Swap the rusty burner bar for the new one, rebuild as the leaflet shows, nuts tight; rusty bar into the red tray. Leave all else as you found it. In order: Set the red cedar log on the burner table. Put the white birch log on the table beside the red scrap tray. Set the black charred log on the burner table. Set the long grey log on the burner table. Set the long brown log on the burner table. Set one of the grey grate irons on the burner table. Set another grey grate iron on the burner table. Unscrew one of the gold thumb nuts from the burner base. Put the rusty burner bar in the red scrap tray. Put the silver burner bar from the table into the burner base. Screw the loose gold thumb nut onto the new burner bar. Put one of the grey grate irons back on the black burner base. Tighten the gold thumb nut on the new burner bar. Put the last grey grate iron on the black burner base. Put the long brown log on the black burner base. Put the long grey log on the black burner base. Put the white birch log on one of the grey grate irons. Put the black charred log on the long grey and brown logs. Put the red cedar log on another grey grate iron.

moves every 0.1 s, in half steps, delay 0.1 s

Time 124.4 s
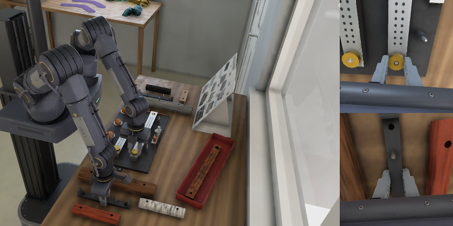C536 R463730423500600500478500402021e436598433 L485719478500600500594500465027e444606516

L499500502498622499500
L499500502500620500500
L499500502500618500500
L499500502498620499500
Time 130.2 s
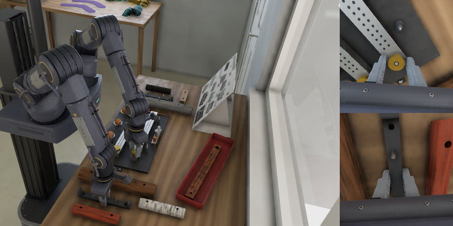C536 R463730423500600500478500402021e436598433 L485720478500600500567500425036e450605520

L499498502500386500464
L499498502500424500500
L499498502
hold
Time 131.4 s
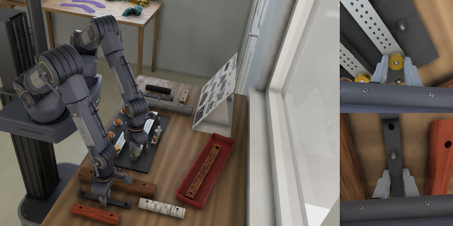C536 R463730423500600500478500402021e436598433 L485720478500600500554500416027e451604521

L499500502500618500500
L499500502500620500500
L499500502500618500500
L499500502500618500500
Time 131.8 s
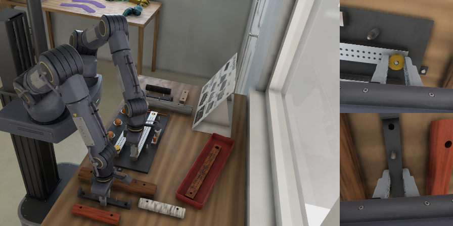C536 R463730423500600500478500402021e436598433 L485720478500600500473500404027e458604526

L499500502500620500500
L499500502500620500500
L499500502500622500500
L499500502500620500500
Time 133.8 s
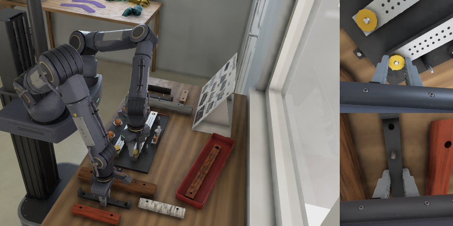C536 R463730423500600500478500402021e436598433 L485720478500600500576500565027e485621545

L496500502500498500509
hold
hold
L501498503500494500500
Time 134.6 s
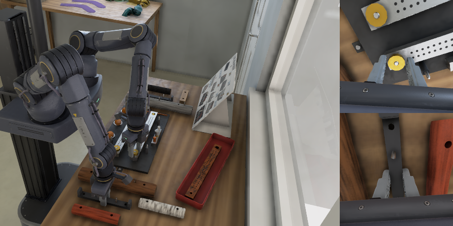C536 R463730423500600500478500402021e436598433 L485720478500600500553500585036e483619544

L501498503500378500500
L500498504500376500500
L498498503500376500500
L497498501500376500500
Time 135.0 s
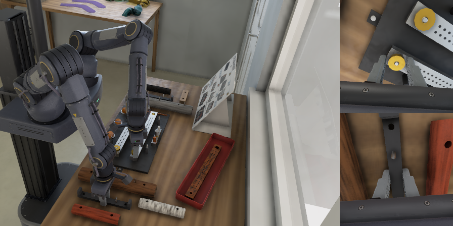C536 R463730423500600500478500402021e436598433 L485720478500600500469500595036e479614540

L497498501500374500500
L499498502500376500500
L498498503500378500500
L498498503500376500500
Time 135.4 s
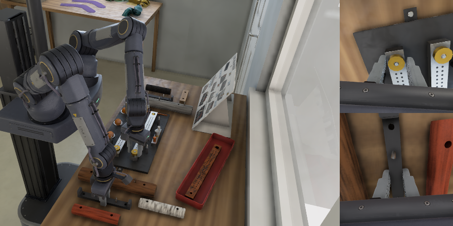C536 R463730423500600500478500402021e436598433 L485720478500600500407500538036e473610536

L498498503500378500500
L499498502500378500500
L499498502500376500500
L499498502500376500500
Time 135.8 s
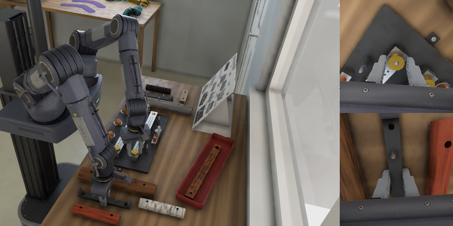C536 R463730423500600500478500402021e436598433 L485720478500600500412500453036e466606531

L498498503500374500500
L499498502500380500464
L499498502500420500500
L499498502500466500500
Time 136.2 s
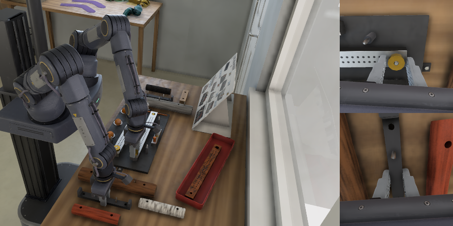C536 R463730423500600500478500402021e436598433 L485720478500600500478500402036e458605525

hold
hold
hold
L497500501498506499500
L497500501498544499500
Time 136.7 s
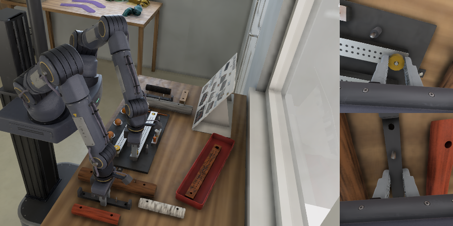C536 R463730423500600500478500402021e436598433 L485720478500600500493500400027e457605524

L497500501498590499500
L497500501500618500500
L497500501500626500500
L499500502499628502500
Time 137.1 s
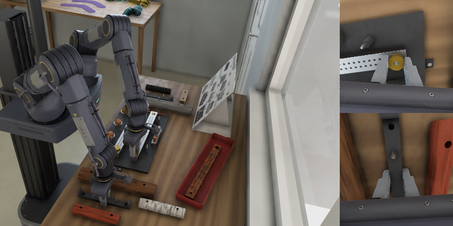C536 R463730423500600500478500402021e436598433 L485720478500600500446500416027e461605527

L499500502500628500500
L499500502500626500500
L499500502500626500500
L499500502500626500500e541524528
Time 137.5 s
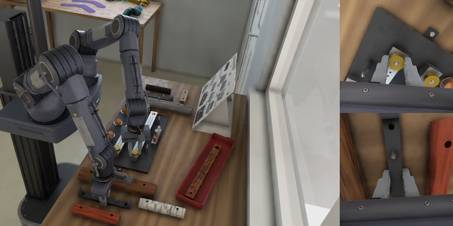C536 R463730423500600500478500402021e436598433 L485720478500600500401500488027e469608533

L499500502500622500500
L499500502500624500500
L499500502500624500500
L499500502500626500500
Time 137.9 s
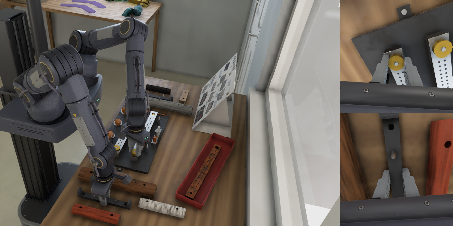C536 R463730423500600500478500402021e436598433 L485720478500600500427500568027e476612538

L499500502500624500500
L499500502500624500500
L499500502500626500500
L499500502500626500500
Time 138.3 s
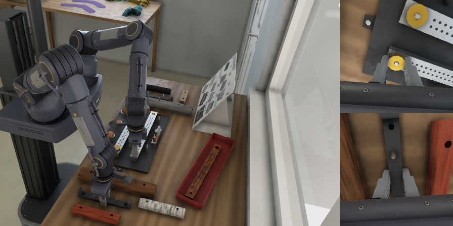C536 R463730423500600500478500402021e436598433 L485720478500600500505500600027e481616542

L499500502500620500500
L496500502500586500500
L496500502500538500500
hold
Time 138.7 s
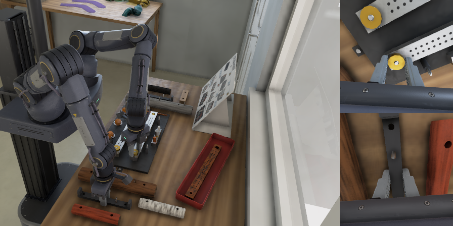C536 R463730423500600500478500402021e436598433 L485720478500600500572500569030e484621545

hold
L499500502500502500511
hold
hold
hold
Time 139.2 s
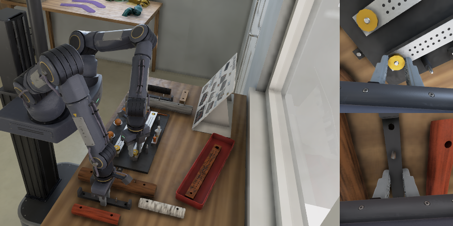C536 R463730423500600500478500402021e436598433 L485720478500600500575500566029e485621545

hold
hold
R499494502 L498494503
R499484502 L498478503
R499472502 L499458506500496500503
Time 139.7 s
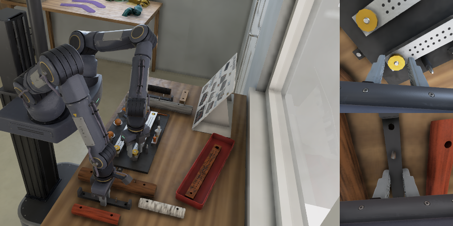C536 R463730423500600500478500402021e436598433 L485720478500600500576500566040e485621545

R499456506e473472507 L501442526500478500500
R500440512 L506438554498456499500
R503430523 L511454589498426499500
R506430533 L516478613499404502500e497442581
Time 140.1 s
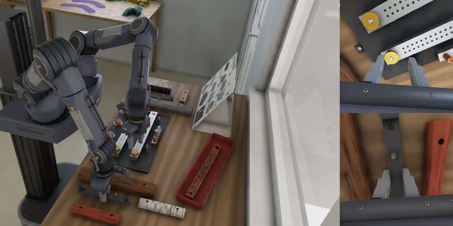C536 R463723424500600500478500402021e431593434 L486710483501600500565500576043e484612551

R509438549 L518494625501392503500e494448584
R512446560 L518496630502388501500
R514460572 L516496629500386500500
R515474580 L517496632500386500500
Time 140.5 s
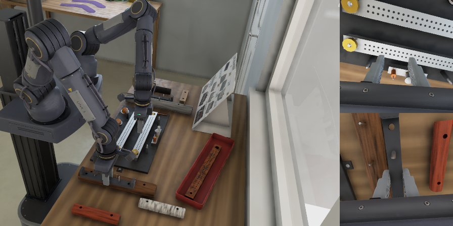C536 R466710433500600500478500402021e426584442 L489707507500600500498500600043e482600568

R517484583 L518496630500388500500
R519488589 L519496633502386501500
R519488589 L518496630502386501500
R518488586 L516496629502388501500
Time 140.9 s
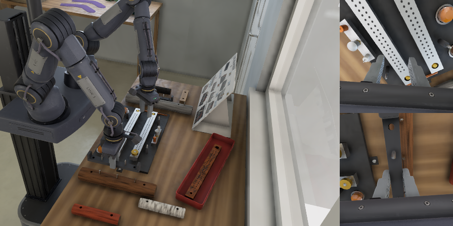C536 R469707449500600500478500402021e429581450 L493707533500600499426501567043e474589582

R518490586 L517496627500390500500
R517490588 L518496630500388500500
R518490586 L517496627500390500500
R518490586 L516494629502388501500
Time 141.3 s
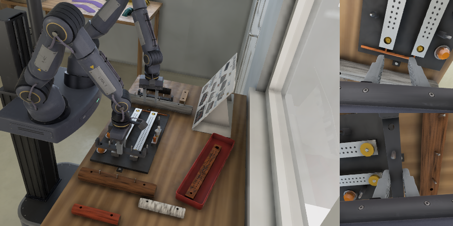C536 R473705467500600500478500402021e433579459 L497706560500600499400500494043e467583594

R519492584 L516494629502388501500
R517498583 L517496624500392500500
R514516565 L515496607500406500500
R510532547 L512496592502420501500
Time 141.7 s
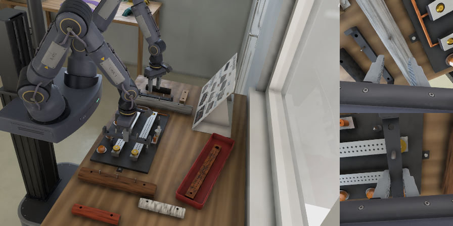C536 R477705484500600500478500402021e438579469 L500705586500600499434499425043e461581602

R503536523 L509496565502442501500
R500528509 L506498547501458498500
R499514502 L502498524501478498500
R498504499
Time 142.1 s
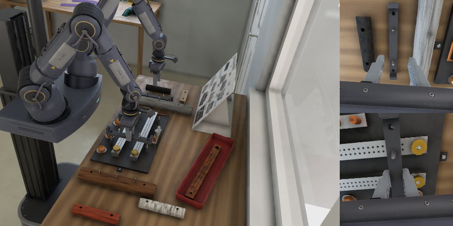C536 R478712491500600500478500402021e445584475 L503705601500600499474499403043e459581606

hold
L497498498500500500500
hold
hold
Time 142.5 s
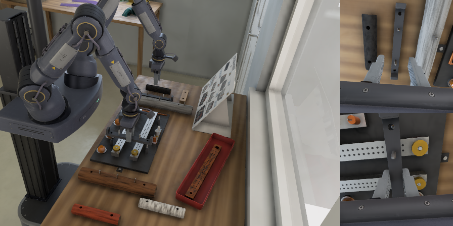C536 R479713491500600500478500402021e446584475 L503705602500600500478500402043e459581606

L498498496
R498498496
L498498496
hold
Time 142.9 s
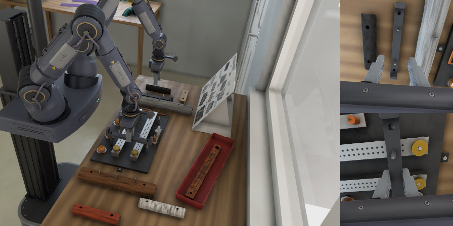C536 R478713491500600500478500402021e446584475 L503705602500600500478500402043e459581606

hold
hold
R497504501 L498516499
R498512499 L498534499
R500518500 L498560499
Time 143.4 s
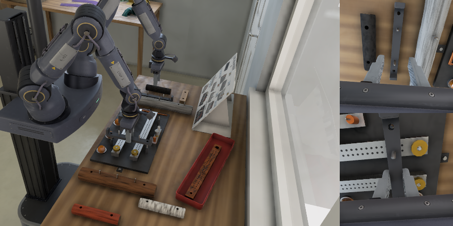C536 R478714491500600500478500402021e446584475 L503707602500600500478500402043e460582606

R500518500 L498574499
R498518499 L498582499
R497516498 L498578499
L498560499
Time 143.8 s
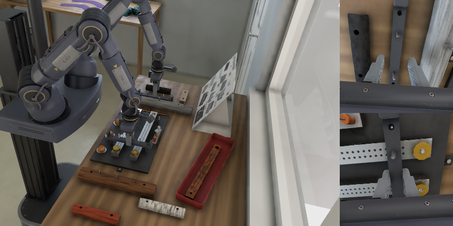C536 R479718491500600500478500402021e449587477 L503723601500600500478500402043e471590605

R498500499499500502500 L498540499
L498520499
hold
hold
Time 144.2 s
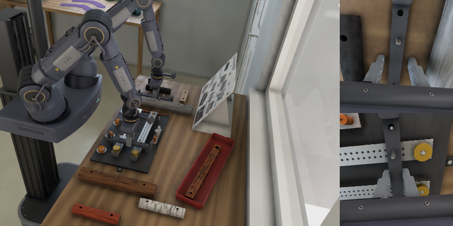C536 R479719491500600500478500402021e451588477 L503730601500600500478500402043e477597604

L497498498500500500460
L497498498500500500460
L498498499500500500460
hold
L498498499500500500467
hold
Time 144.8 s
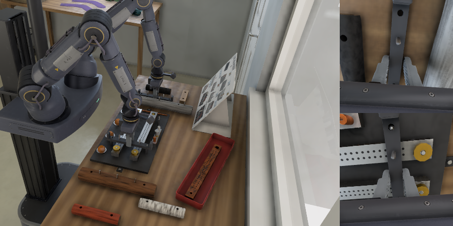C536 R479719491500600500478500402021e451588477 L503730601500600500478500402022e477597604

hold
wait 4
R496500500500500500520 L498486499
L497470498
L497446494
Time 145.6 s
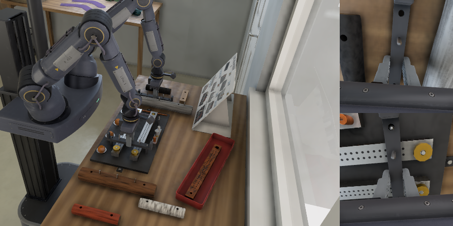C536 R479719491500600500478500402021e451588478 L503730601500600500478500402022e477597604

L495428485
L493420471
L490424457
L486440439
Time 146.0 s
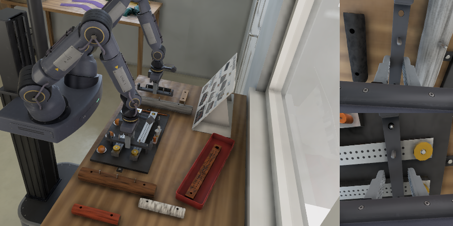C536 R478719491500600500478500402041e451588478 L502717598500600499478499402022e469588603

R498496499 L481452425
R498478499 L479468412
R499458495 L477478407
R495436472 L475486403
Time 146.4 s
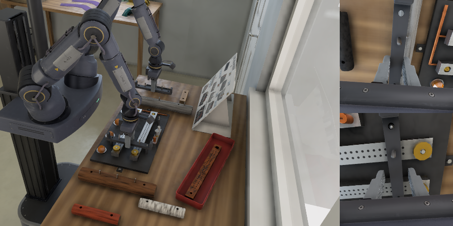C536 R478718491499600500478500402041e450587477 L499708584500600500478500402022e462580596

R491426442500500500526 L475486403
R486440411 L476488406
R482458391 L476488404
R480472381 L476488404
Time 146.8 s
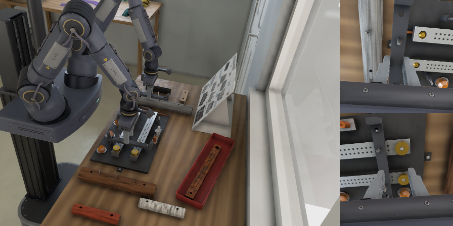C536 R477705481500600500478500402041e438580467 L495705565500600500478500402022e461579584

R482472377 L477492407
R482474382 L481512425
R483474389 L485530441
R488480415 L491536467
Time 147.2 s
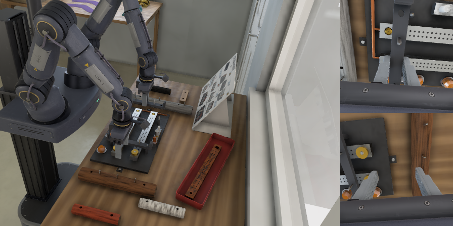C536 R474699456500600500478500402067e427578454 L490706546500600500478500402022e461579572

R491486442 L495530488
R493492471500500500500 L498518499
L499504502
hold
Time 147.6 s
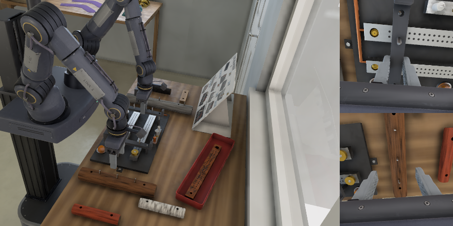C536 R472696442500600500478500402067e422578450 L489712542500600500478500402022e464583566

hold
hold
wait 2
R500500504 L500498504
hold
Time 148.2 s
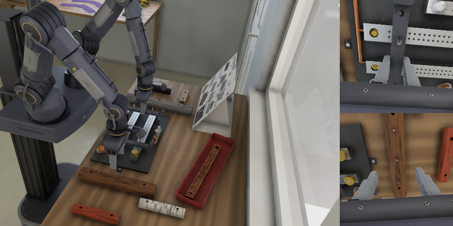C536 R472696442500600500478500402067e422578450 L489712542500600500478500402022e464583566

hold
hold
R498520499 L497504501
R498544499 L497512501
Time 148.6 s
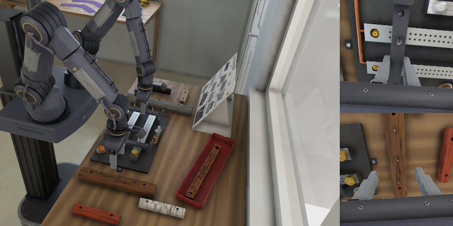C536 R472697443500600500478500402067e422578450 L490713542500600500478500402022e465583566

R498572499 L499518502
R500590500 L500518500
R498598499 L499516502
R498594499 L497514501
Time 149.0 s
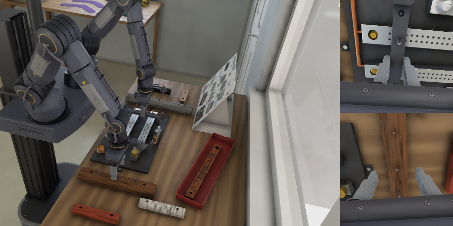C536 R472713442499600500478500402067e432584447 L490717542500600500478500402022e467586564

R497576501 L497508501
R498554503
R499526502
hold
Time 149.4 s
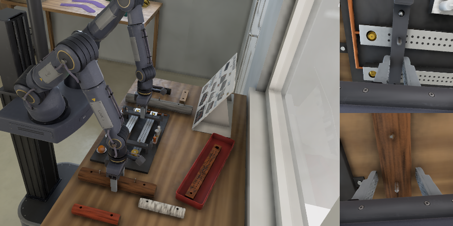C536 R472727442499600500478500402067e444595445 L490719542500600500478500402022e468587562

hold
R497498501498500499460
R497498501500500500460
R499498502500500500460
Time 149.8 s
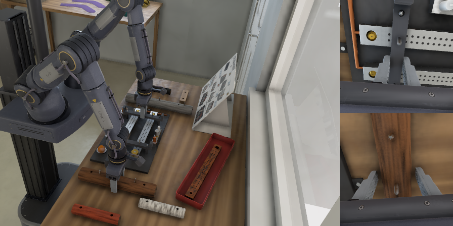C536 R472728442500600500478500402066e445595445 L490719542500600500478500402022e468587562

R499498502501502498460
R499498502500500500490
R499498502500500500490
R499498502498500499490
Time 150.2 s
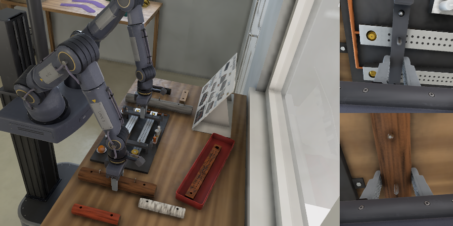C536 R472727442500600500478500402049e444595445 L490719542500600500478500402022e468587562

hold
hold
hold
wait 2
R499478502 L499500502500500500520
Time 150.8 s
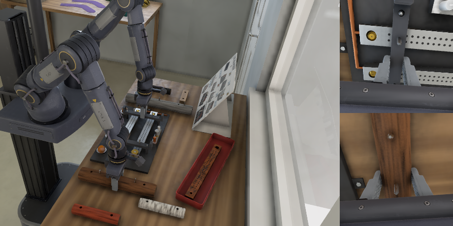C536 R472727442500600500478500402049e445595445 L490719542500600500478500402022e468587562

R500454504501498498500
R504424514500492500500
R507406529500484500500e441446515
R517404556500466500500
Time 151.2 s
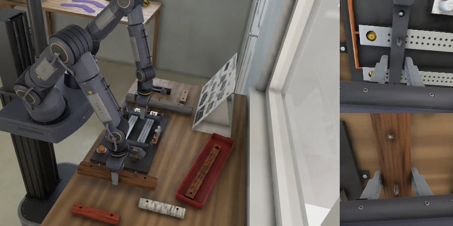C536 R473717444500600500481500402049e439590446 L490719542500600500478500402037e468587562

R523420580500452500500
R530448605500436500500
R534470614500430500500 L499494502
R536480619500426500500 L499476502
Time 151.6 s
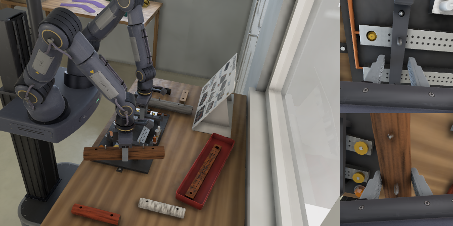C536 R478704461500600500518500402049e432581452 L490719542500600500478500402042e469587562

R538480623501424498500 L501452507500500500526
R535478624501424498500 L514432536
R535478624501426498500 L530426568
R537478625500424500500 L547436600
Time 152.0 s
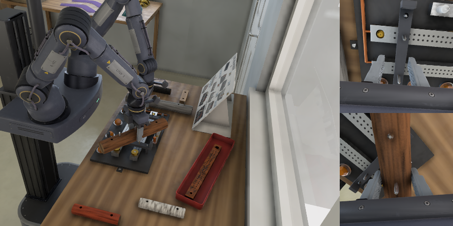C536 R486700485500600500566500425049e438583459 L492708546500600500478500402042e464582568

R537482620500426500500 L553454613
R533496611500432500500 L559464619
R527512594501442498500 L555468614
R516530557503466499500 L542474588
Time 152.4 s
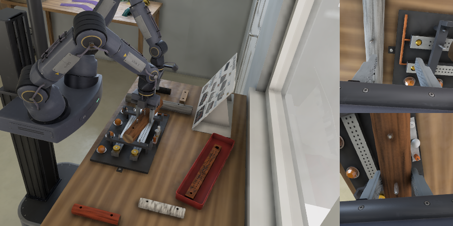C536 R493699509500600499594500467049e448587468 L503699569500600499478499402068e460578587

R507538525503484499500 L527482561
R498528503 L513490530
R498508496 L503496511
hold
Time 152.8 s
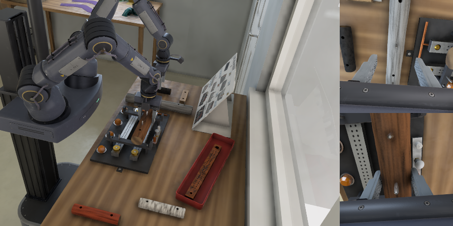C536 R495705515500600500598500479049e455593473 L508696580500600499478499402068e459578595

L498498499
R498496499
hold
R498496499 L498498496
R498496496 L499498495
hold
